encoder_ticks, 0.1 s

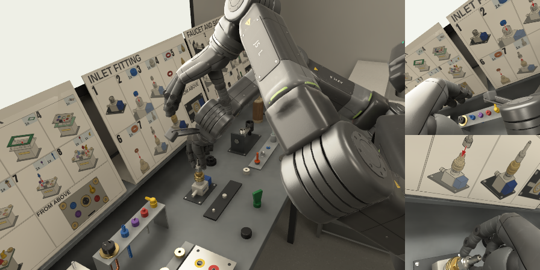R joints 126 8 -112 80 -90 99 -61, 556 -72 100, 0 0 -100, 56 -83 0, 0, tips 4 40 124, 27 57 124, 6 45 72, -9 40 65, -21 40 58. L joints 139 20 -85 75 94 -98 56, 500 67 350, 0 0 -100, -100 0 0, 96, tips 15 12 123, 21 -106 124, 4 -106 125, -13 -107 122, -28 -104 102. Torso joints 220. Base. Camera 340 647 638, 23 -83 -51, -97 -23 -6
3476,2142,775,2953,1019,3174,1357,0,4,40,124,27,57,124,6,45,72,-9,40,65,-21,40,58,3633,2278,1080,2906,3113,931,2682,96,15,12,123,21,-106,124,4,-106,125,-13,-107,122,-28,-104,102,220,0,0,2048

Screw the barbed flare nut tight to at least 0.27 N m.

3476,2142,775,2953,1018,3174,1357,0,15,48,123,23,48,120,6,45,72,-9,40,64,-21,40,58,3633,2278,1081,2906,3113,931,2682,96,15,12,123,21,-106,124,4,-106,125,-13,-107,122,-28,-104,102,220,0,0,2048
